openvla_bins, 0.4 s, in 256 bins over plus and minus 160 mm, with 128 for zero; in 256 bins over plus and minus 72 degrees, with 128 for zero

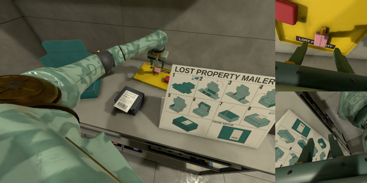R 424 175 188, -29 42 86, -61 61 -50, 35. L 129 -176 705, 14 37 92, -91 -32 27, 63. Base. Head 45 50. Camera 513, 0 -64 -77

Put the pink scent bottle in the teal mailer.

128 128 128 128 128 128 81 134 143 168 128 127 127 146 128 128 128 128 128
